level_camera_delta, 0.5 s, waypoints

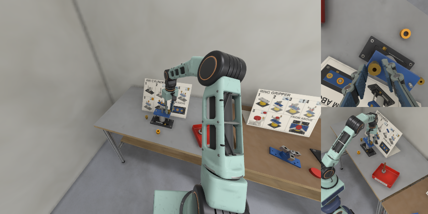R 64 554 589, 1 100 0, -87 1 -50, 34. Base. Camera 717, 0 67 75, 100 0 0

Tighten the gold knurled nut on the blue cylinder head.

R500500500499381501500 B500500500
